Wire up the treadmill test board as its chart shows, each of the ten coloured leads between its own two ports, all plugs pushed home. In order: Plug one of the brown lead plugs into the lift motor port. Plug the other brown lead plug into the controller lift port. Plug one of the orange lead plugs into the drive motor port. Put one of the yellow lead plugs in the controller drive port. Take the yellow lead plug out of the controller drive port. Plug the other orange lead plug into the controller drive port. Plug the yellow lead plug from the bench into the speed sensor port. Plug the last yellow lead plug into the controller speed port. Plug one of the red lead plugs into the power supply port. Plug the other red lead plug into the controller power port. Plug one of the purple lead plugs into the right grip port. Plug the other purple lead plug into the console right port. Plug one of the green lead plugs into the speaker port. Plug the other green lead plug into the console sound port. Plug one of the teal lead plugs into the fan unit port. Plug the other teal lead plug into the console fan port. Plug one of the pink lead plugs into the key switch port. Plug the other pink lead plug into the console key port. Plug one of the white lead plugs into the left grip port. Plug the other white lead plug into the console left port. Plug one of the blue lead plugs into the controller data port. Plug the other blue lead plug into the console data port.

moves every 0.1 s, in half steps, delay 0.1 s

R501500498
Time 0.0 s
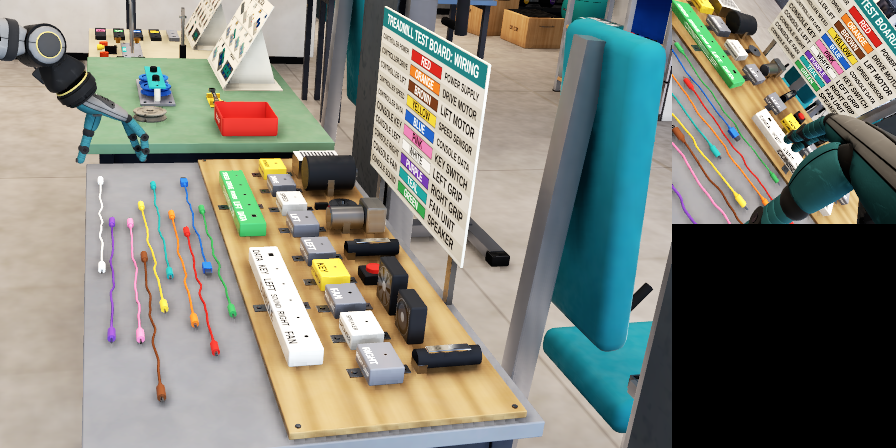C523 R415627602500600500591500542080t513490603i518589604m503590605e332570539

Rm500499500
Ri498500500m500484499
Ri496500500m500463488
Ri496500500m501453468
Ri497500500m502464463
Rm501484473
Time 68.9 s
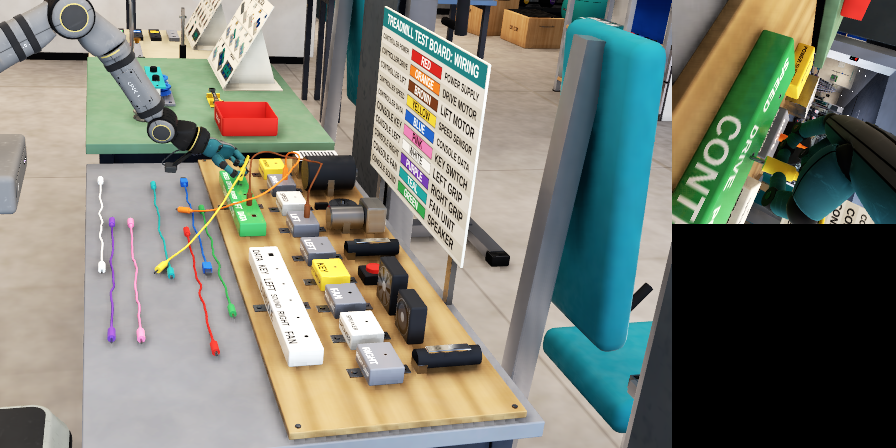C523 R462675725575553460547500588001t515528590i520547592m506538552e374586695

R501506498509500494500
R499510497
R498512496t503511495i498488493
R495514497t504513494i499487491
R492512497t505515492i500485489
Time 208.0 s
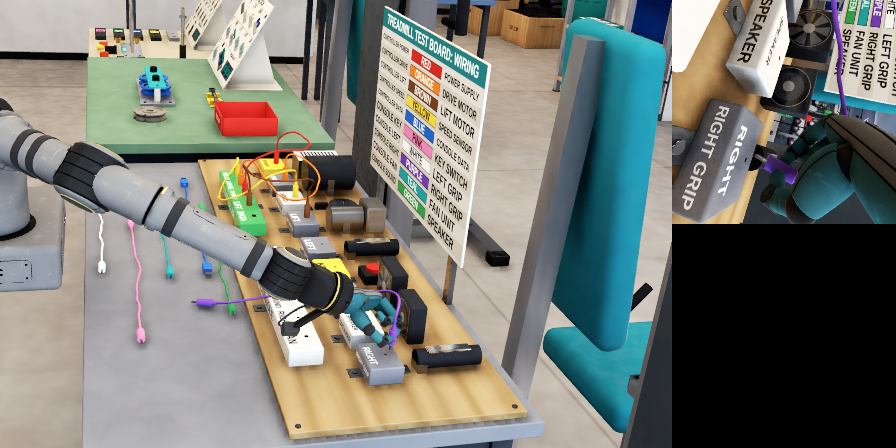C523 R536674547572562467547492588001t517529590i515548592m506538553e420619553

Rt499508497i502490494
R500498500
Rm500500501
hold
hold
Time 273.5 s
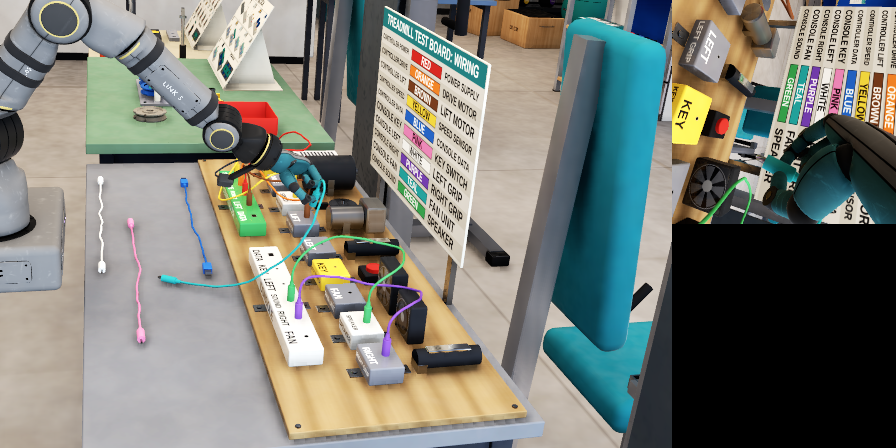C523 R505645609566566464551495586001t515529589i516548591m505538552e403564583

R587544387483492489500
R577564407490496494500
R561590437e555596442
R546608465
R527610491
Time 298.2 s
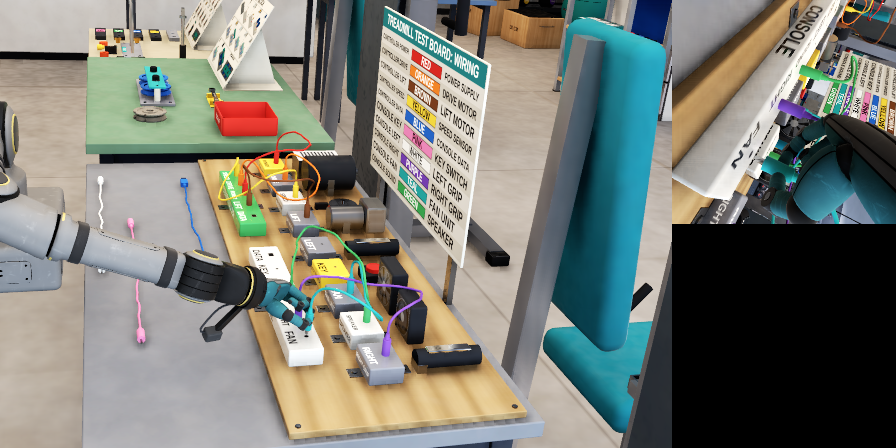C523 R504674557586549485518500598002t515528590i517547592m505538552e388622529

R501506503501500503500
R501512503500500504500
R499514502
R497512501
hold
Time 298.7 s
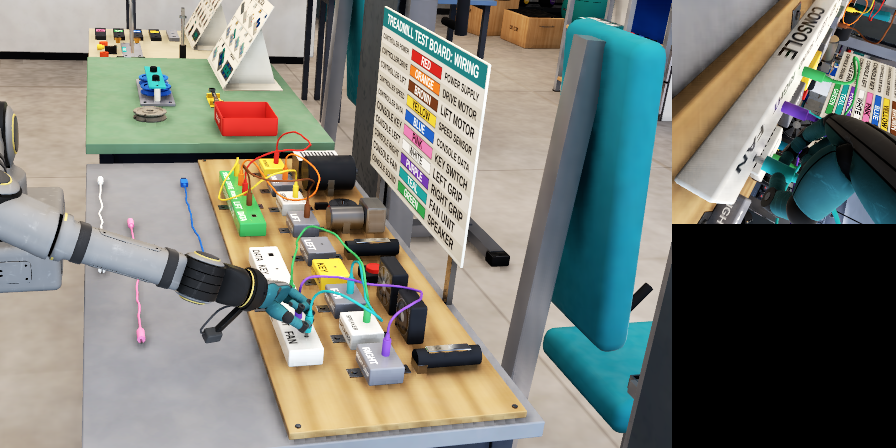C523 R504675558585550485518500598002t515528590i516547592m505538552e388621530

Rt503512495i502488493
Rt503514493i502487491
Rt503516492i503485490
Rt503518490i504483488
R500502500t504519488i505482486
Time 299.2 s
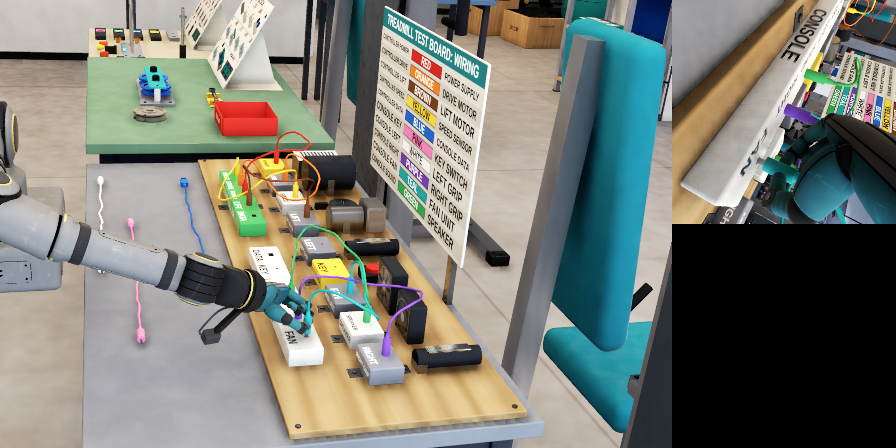C523 R503676558585551484518500598002t515528590i515547591m505538552e388622530

R500506500t504520488i505481486
R498512499
R498518499
R498524499
R500524500
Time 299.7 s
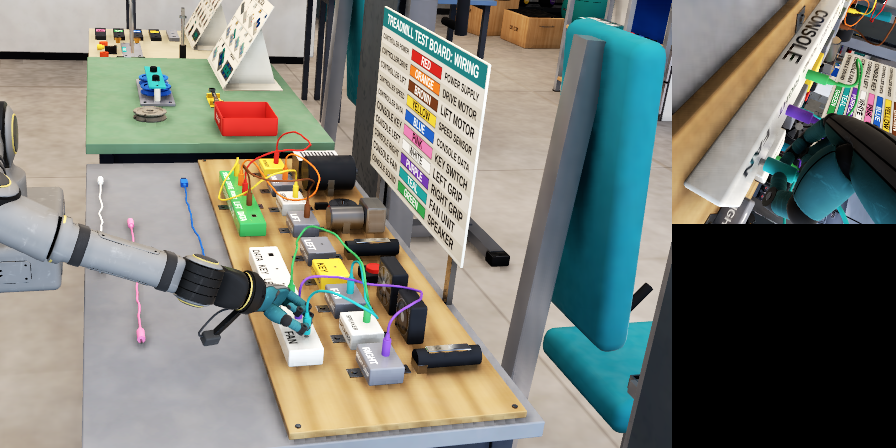C523 R503677557585551484518500598001t514529589i515547591m505538552e388622530

hold
R503510499
R503504499
R503500499
hold
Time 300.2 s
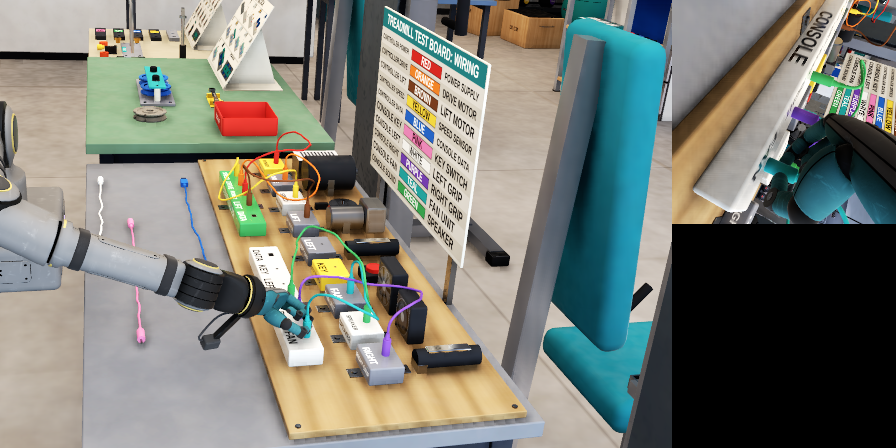C523 R503678557585551485518500598001t514529589i515547591m505538552e388624530

hold
R500502500
hold
hold
R500500500t503515492i503485490
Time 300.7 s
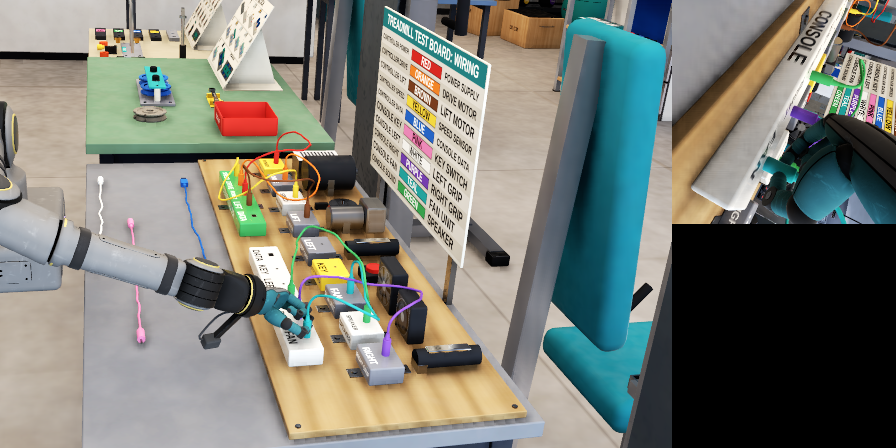C523 R503678557585551485518500598001t515529590i515547591m505538552e388623530

R500498500t501506497i501494497
Rt500499500i500500501
R500498500t500499500i500501500
R494494501t500498500i500501500
R487490501t500498500i500502499
R472474499t500495501i499506499m500499502
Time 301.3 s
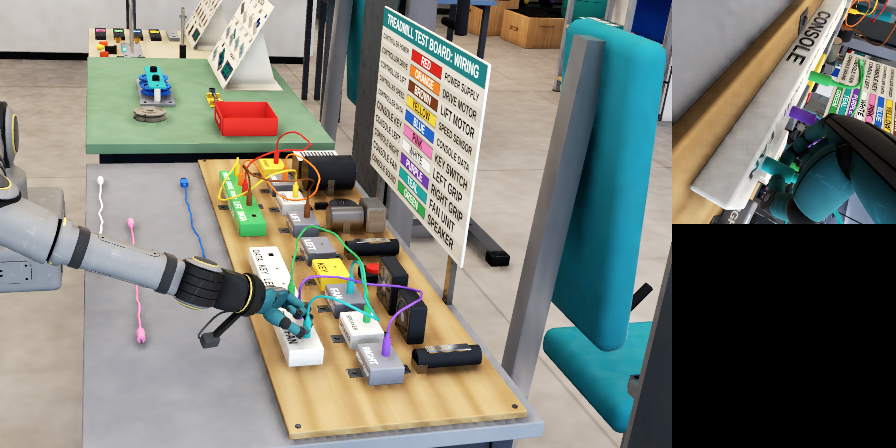C523 R503678557585551484518500598005t515526590i515550592m505538552e388623530

R457456494t500495500i499508499m500499505
R441432482t499497500i499506500m500498506
R429414470i500502500m500499506
R422402458t500501500m500500505
R417400452
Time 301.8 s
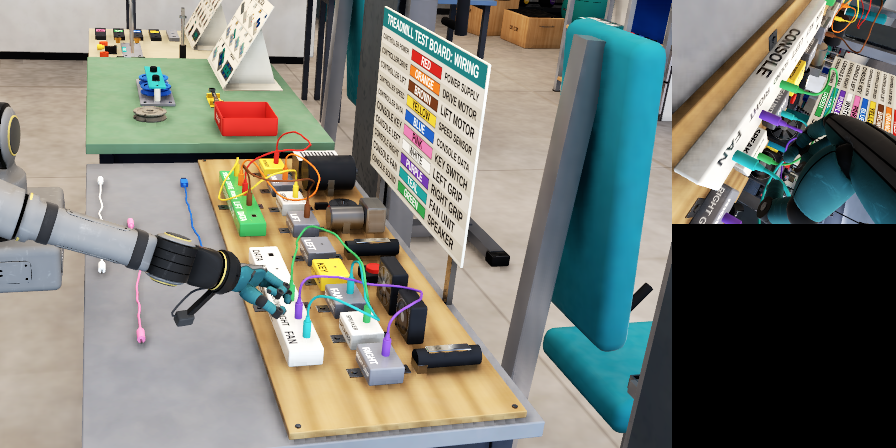C523 R494668555585551484518501598012t514521590i514557591m505536559e378614527

R413402450m500500502
R417408452
R431426459
R451446469
R473468483
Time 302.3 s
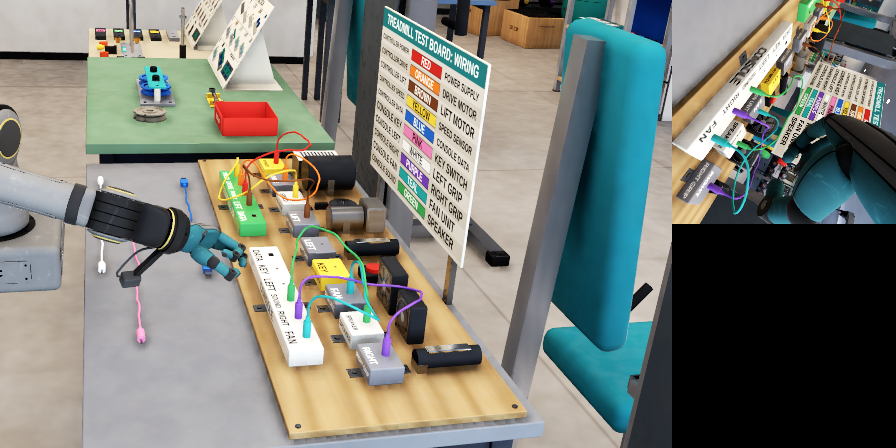C523 R475647544585551484518501598012t514522590i515557591m505536562e358602528

hold
hold
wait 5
R504500500
hold
hold
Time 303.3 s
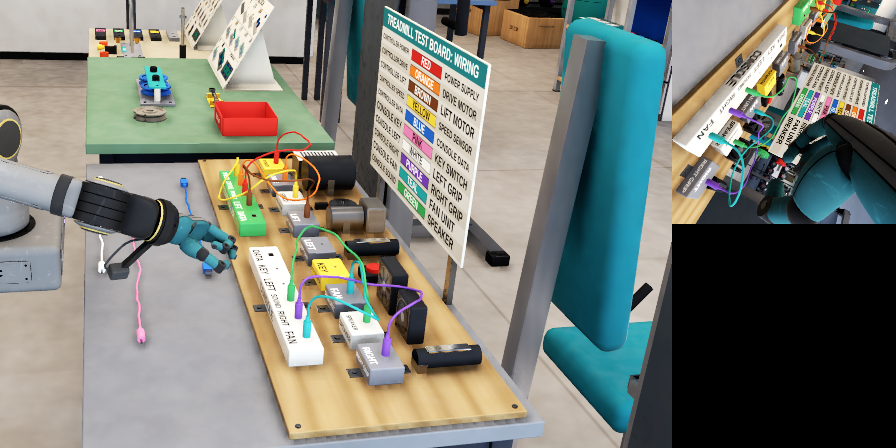C523 R473644543585551484518500598012t514522590i515557591m505536562e354600529

hold
hold
B497501500
B488506500
R499500502 B475513500
B463519500
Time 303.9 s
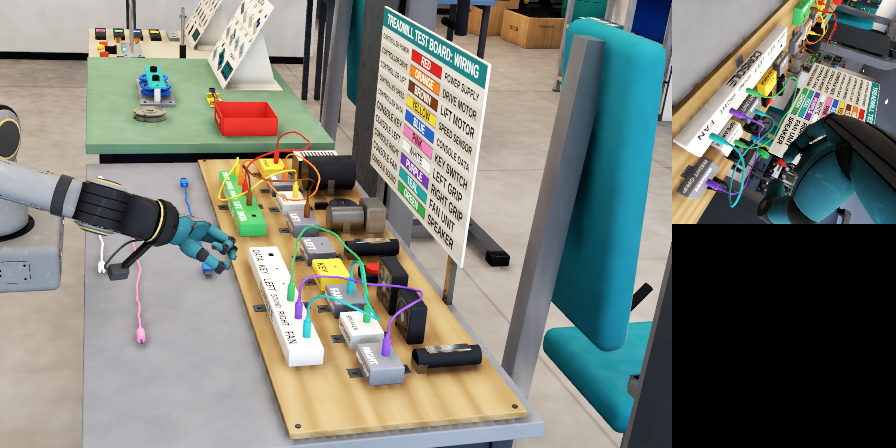C523 R472645543585551485518500598012t514522590i515557591m505536562e353600529

B453524500
B446527500
B443529500
B445528500
B449526500
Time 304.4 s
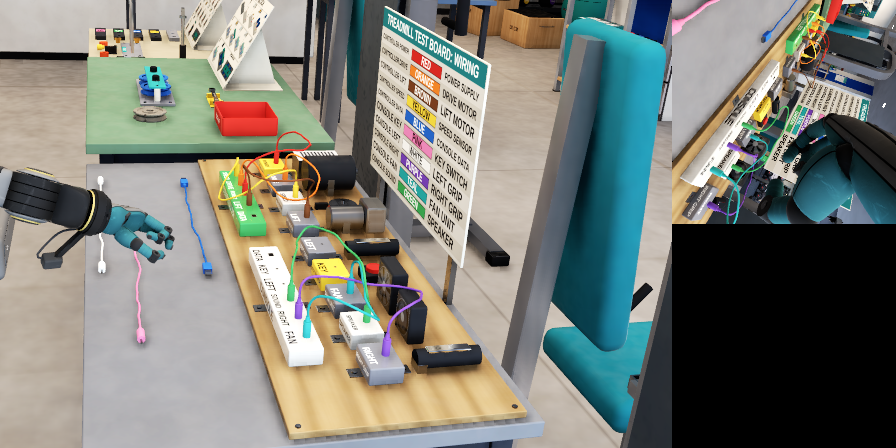C523 R445644549585551484518500598012t514522590i515557591m505536562e326600535

B457522500
B468517500
B482510500
hold
hold
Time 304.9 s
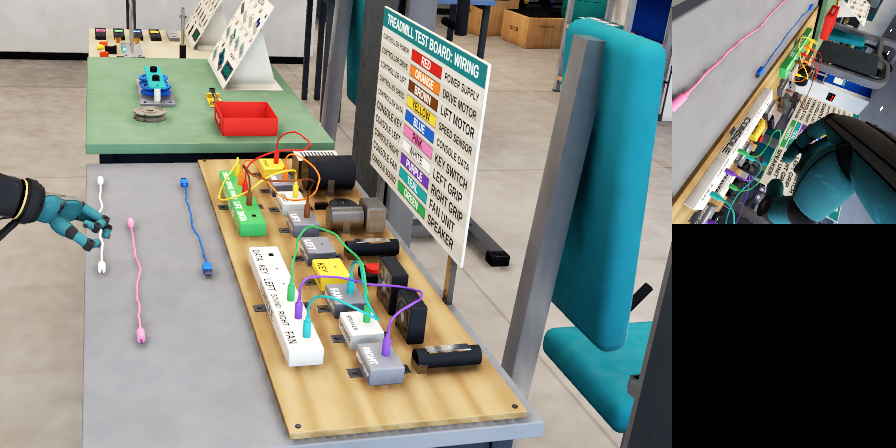C523 R423644554585551484518501598012t514522590i515557591m505536562e305600540

hold
hold
hold
hold
R502500515502504508500t500501500i500499500
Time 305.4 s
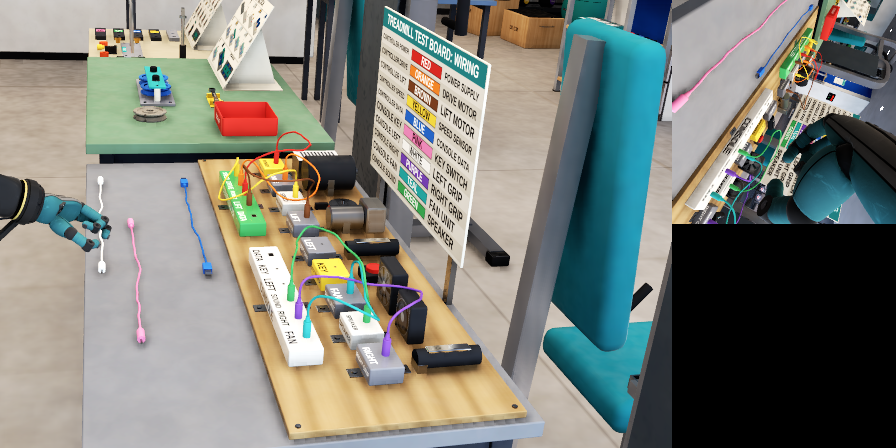C523 R424644554585551484518500598012t514522590i515557591m505536562e305600540

R499498535504508517500t500502499i500498499
R503496566507516530500t500499500i499500500
R511494592511524542500t500500501i500500501
R523494618518530554500t500500501i500500501
R532496633523536562500
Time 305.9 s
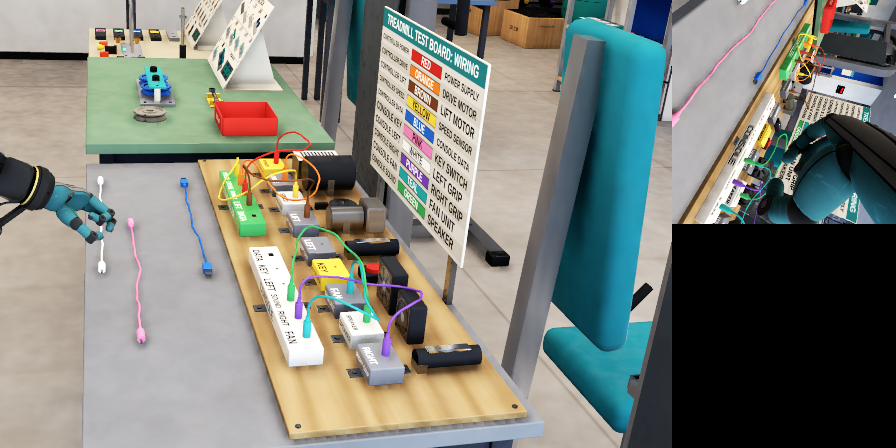C523 R423644560578560481523500597011t514523590i514556591m505536562e310588544

R538496642526538564500
R537494648529540563500
R527492652530538557500
R514492655532538551500
R501496656533538545500
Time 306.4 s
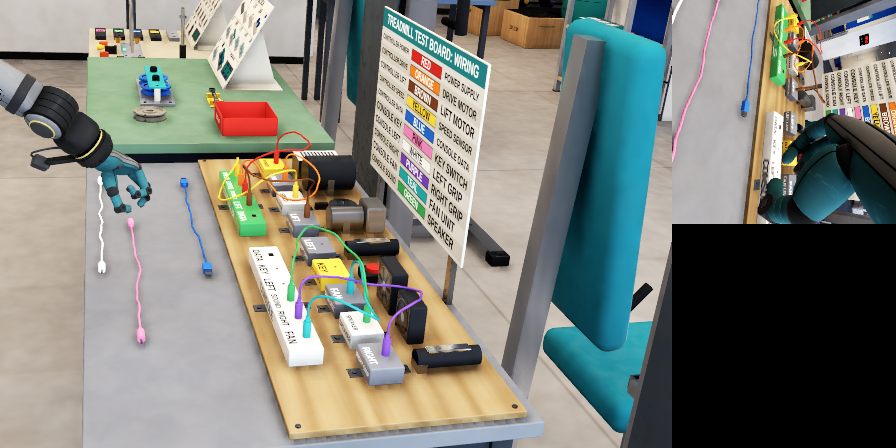C523 R429645592534592480550500587010t514523591i514556592m505536562e333564569

R489500656533538542500
R483506655531538536500
R476510655532538532500
R470514653532538527500
R465516650535538527500
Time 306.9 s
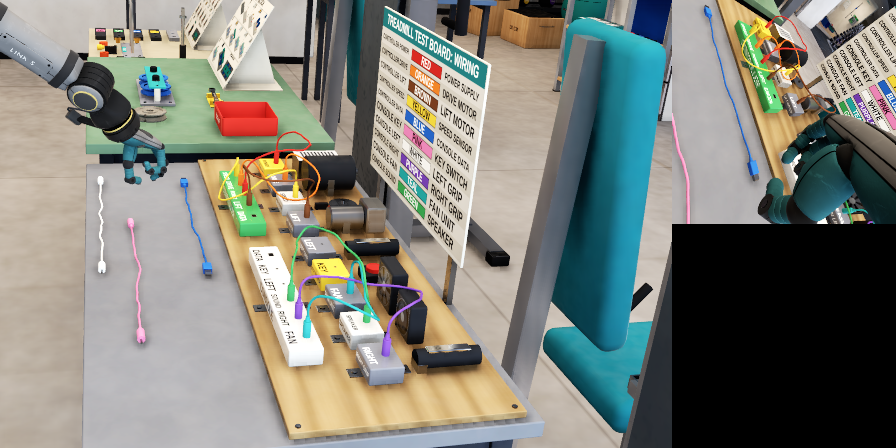C523 R425645625503600497572500570010t514523591i514556592m505536562e343559586

R460522643540538527500
R455530632544538528500
R453550612551538527500
R452570591556538528500
R461592565558534525500
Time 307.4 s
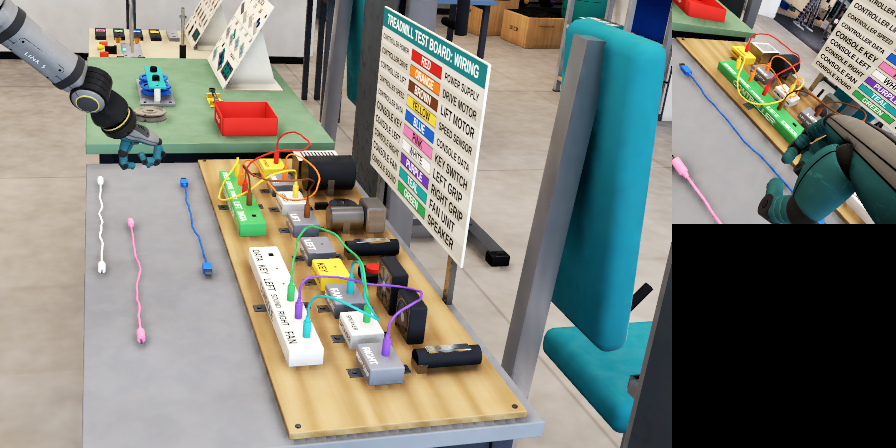C523 R416651655486595527588500548010t514523591i514556592m505536562e348561592

R472604548557532522500
R483608539551524516500e591704373
R490604534542520512500e566706409
R494588529527512505500
R496568521
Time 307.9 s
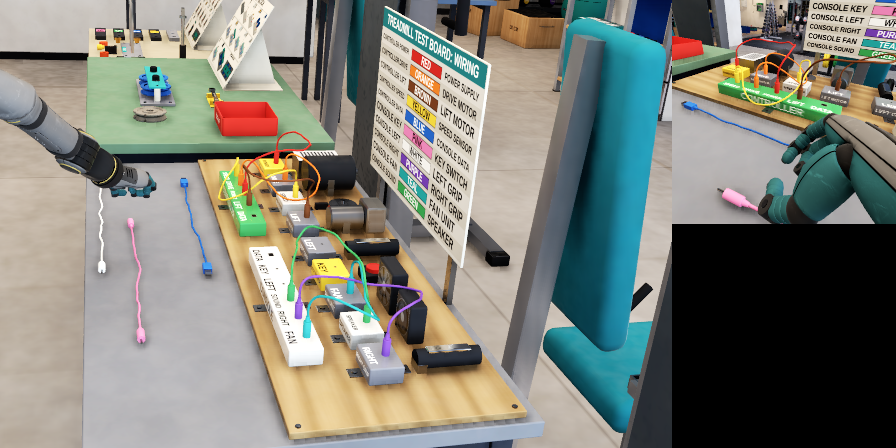C523 R410671667481575563596501528010t514523591i514556592m505536562e368593570

R497542512506502502500
hold
hold
hold
hold
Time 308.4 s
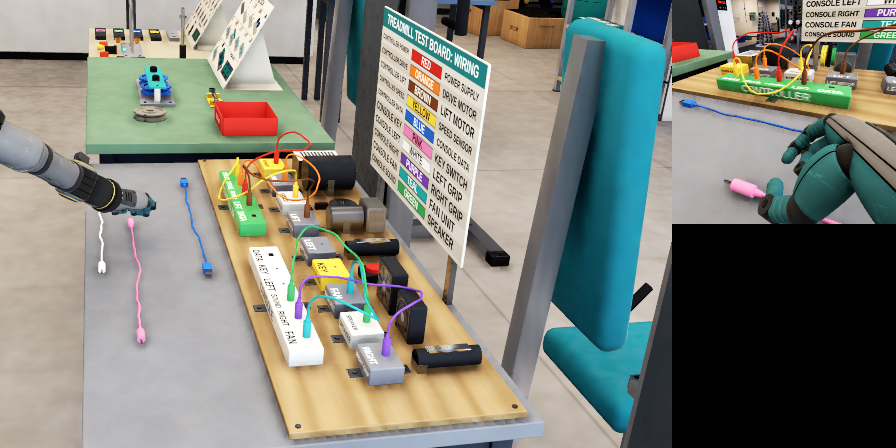C523 R409680671482571568597501525010t514523591i514556592m505536562e371608567

hold
hold
R501498498
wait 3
R497506508
R494516520
R490530539
R487542551
R486546553
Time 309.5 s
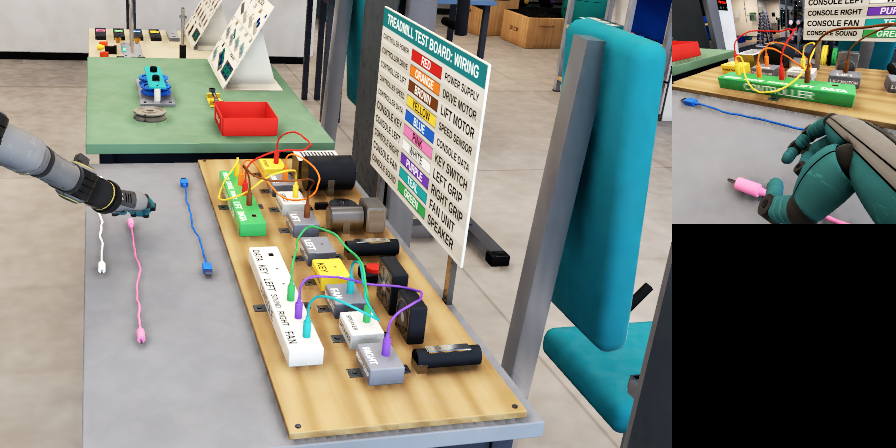C523 R408682673482571569597500525010t514523591i514556592m505536562e372610569

R487546544
R491536530
R495526518t500503500i500497500
R497516508t500505500i500495500
R499510502i501494500
